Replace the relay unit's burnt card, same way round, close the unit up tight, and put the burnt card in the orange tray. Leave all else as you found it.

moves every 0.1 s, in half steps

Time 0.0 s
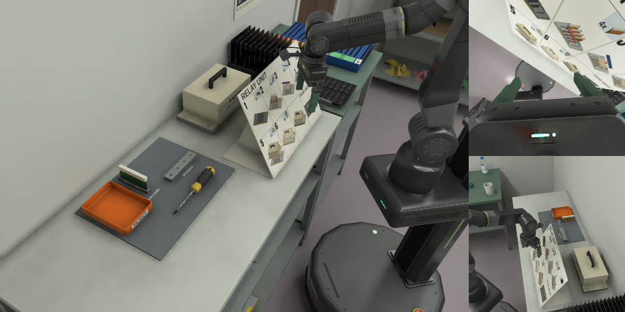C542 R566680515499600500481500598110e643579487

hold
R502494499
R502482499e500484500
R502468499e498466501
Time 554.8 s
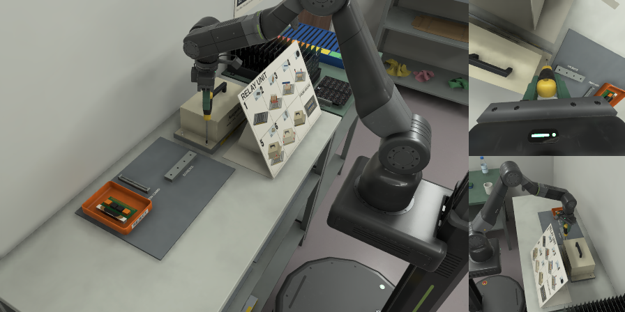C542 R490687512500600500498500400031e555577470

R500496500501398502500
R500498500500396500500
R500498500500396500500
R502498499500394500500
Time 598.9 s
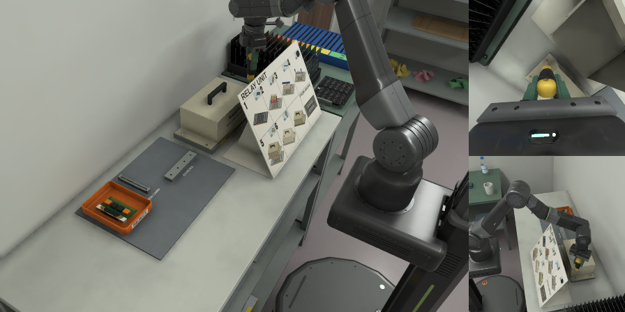C542 R527687573500600500543500410031e567584502

R501496497498394501500
R499498498498394501500
R499498498501394502500
R500498496501396502500
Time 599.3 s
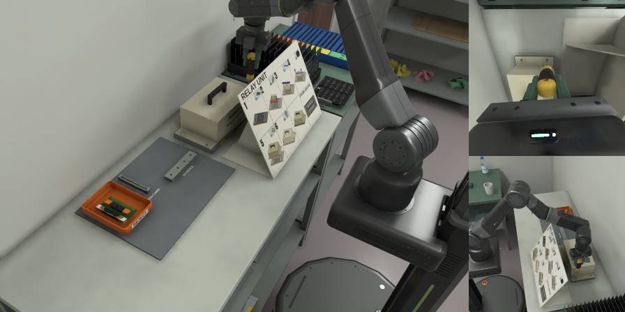C542 R526686573500600500594500467031e567584502

R500496496500396500500
R501498497500394500500
R501498497500394500500
R501498497500394500500
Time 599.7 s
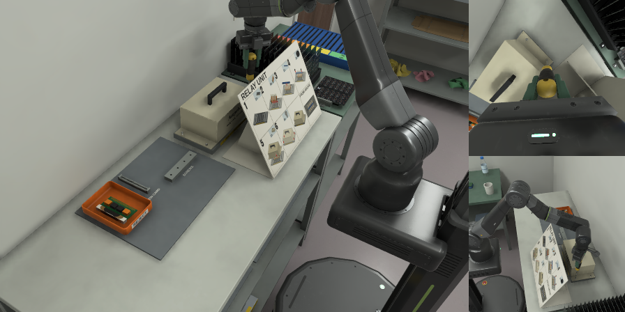C542 R526686573500600500594500534031e567584502

R500498496500394500500
R500498496500396500500
R501498497500396500500
R501498497500394500500
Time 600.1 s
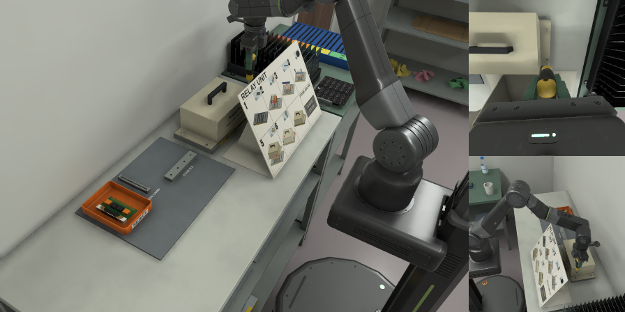C542 R526686573500600500533500594031e567584502

R501498497500394500500
R501496497500394500500
R501496497500396500500
R503498497501396502500
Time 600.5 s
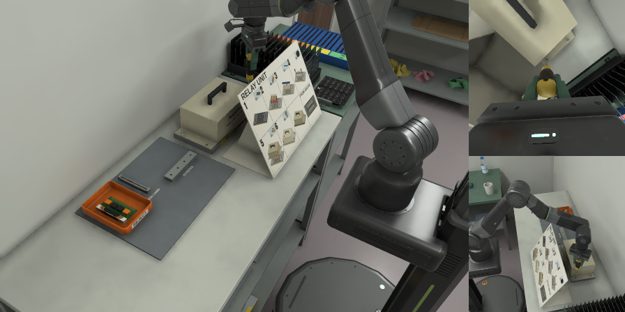C542 R526686573501600500457500590031e567584502

R503498497501394502500
R501498497500402500500
R499500498500438500500
R499504498
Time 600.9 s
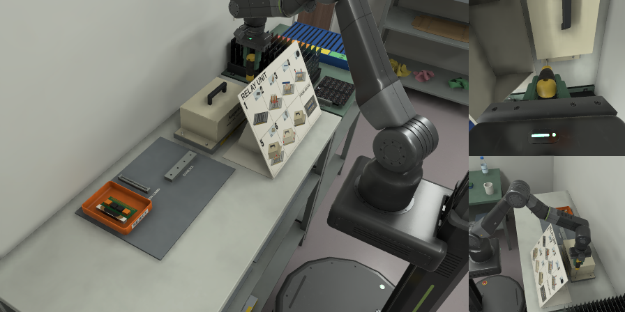C542 R526687572500600500415500553031e567584502

R501504497500496500500
R501504497
hold
hold
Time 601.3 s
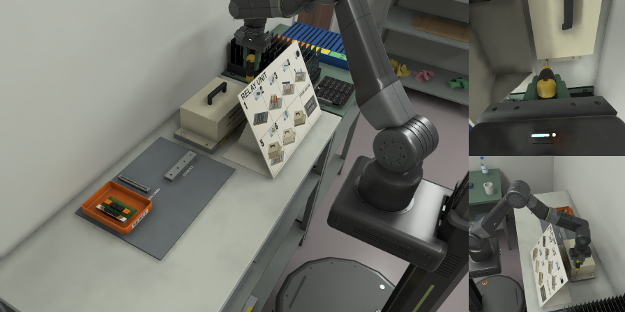C542 R526687572500600500415500552031e567584502

R501502497500544500500
R501502497500590500500
R501502497500608500500
R501502497500608500500
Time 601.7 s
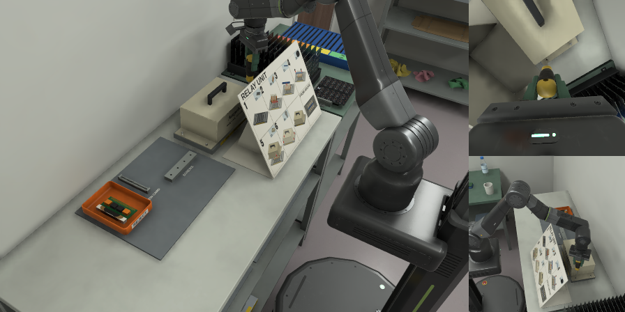C542 R526687572500600500461500592031e567584502

R501502497500608500500
R499502498500608500500
R499502498499608498500
R499502498499608498500
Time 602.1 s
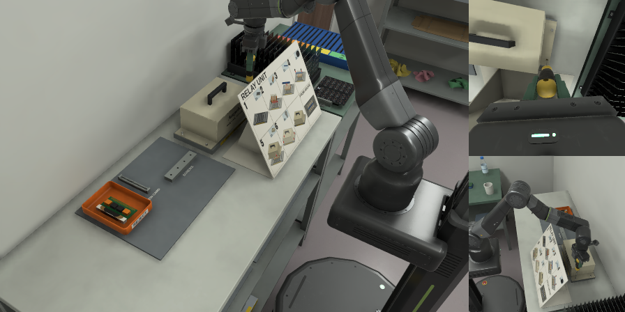C542 R526687573500600500538500593031e567585502

R501502497502608499500
R503502497502610499500
R502502499500610500500
R502502499500608500500
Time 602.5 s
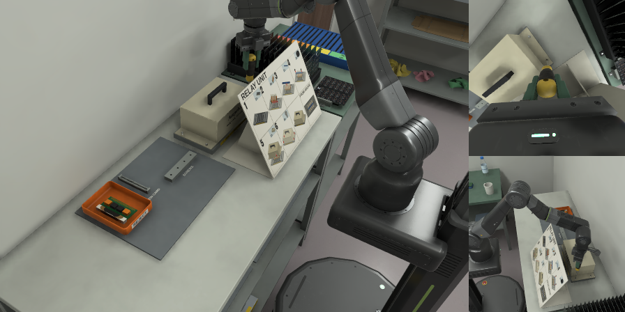C542 R526688573500600500593500537031e567585502

R502502499500608500500
R503502497502608499500
R501502497500608500500
R501502497500610500500
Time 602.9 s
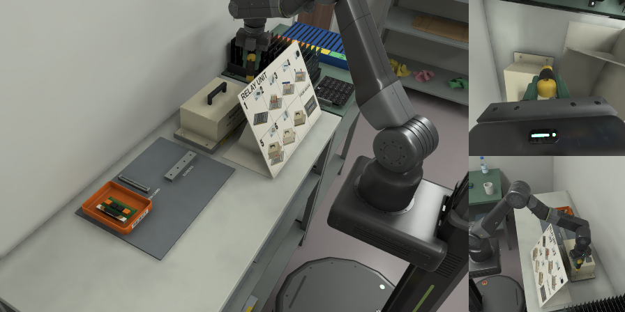C542 R526688573500600500592500460031e567585502

R501502497500610500500
R503502497500608500500
R503502497500608500500
R503502497500608500500
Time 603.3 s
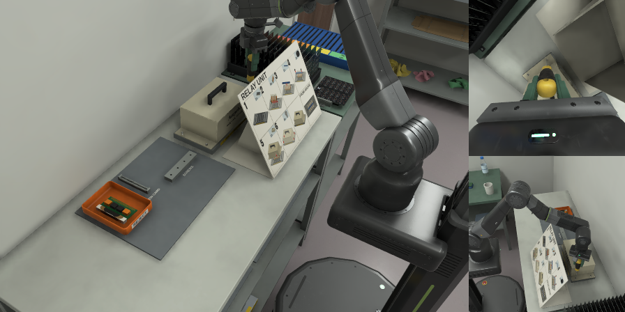C542 R527688573500600500545500411031e567585502

R501502497500608500500
R501502497500610500500
R501502497500610500500
R501500497502600499500
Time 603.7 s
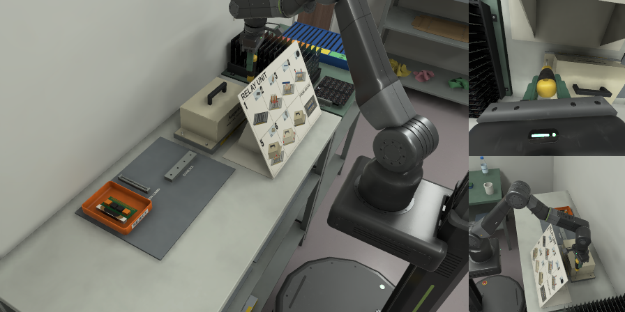C542 R527688573500600500458500409031e567585502

R501496497502556499500
R501490497500504500500
R501490497500450500500
R501494497501414502500
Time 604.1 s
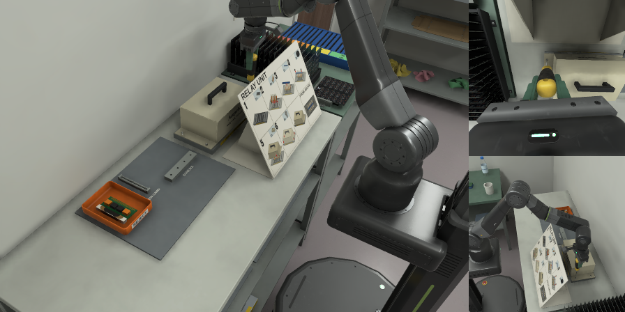C542 R527687573500600500467500405031e567584502

R501498497500398500500
R501496497500396500500
R499498498500396500500
R499498498498394501500
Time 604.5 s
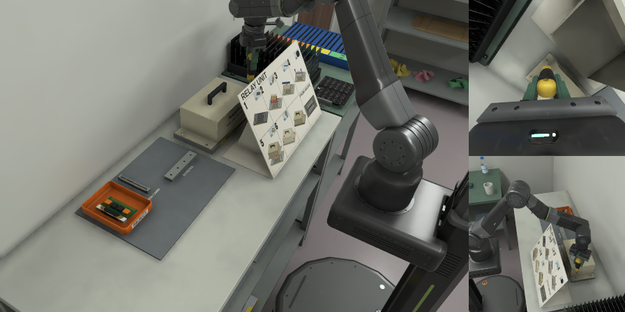C542 R526687573500600500543500410031e567584502

R501498497498394501500
R501498497500396500500
R501498497501396502500
R499498496500394500500
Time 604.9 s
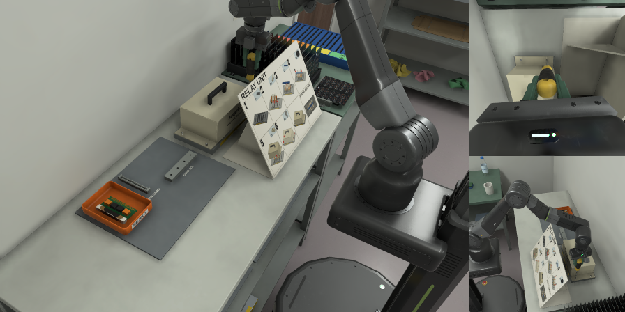C542 R526687573500600500590500457031e567584502

R501498497500394500500
R501498497500394500500
R501498497500394500500
R500496496500396500500
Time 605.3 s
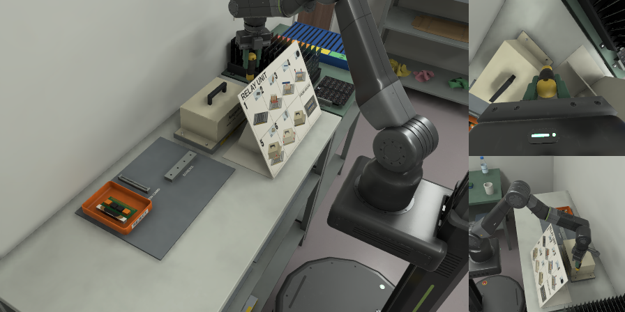C542 R526687573500600500594500534031e567584502

R500498496500396500500
R500498496500394500500
R501498497500394500500
R501496497500394500500
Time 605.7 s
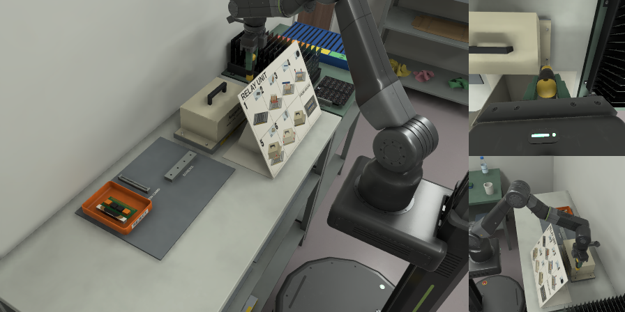C542 R526687572500600500542500591031e567584502

R501498497500396500500
R501498497500396500500
R501498497500394500500
R501496497500394500500
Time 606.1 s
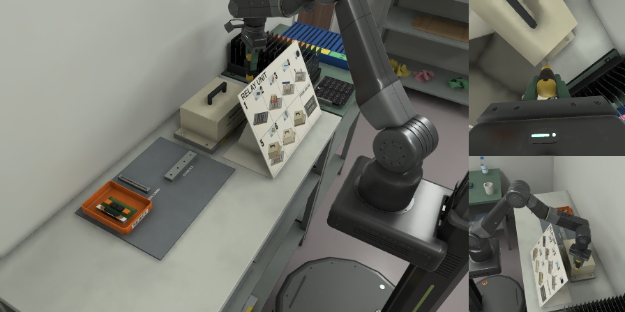C542 R526687572501600500466500594031e567584502

R503498497500394500500
R503498497498402501500
R501500497501438502500
R499502498501478502500
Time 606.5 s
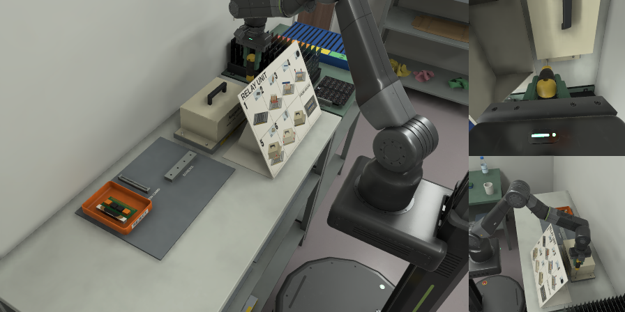C542 R527687572500600500416500554031e567584502

R501504497
R502504499
R501504497500500500500
R501502497
hold
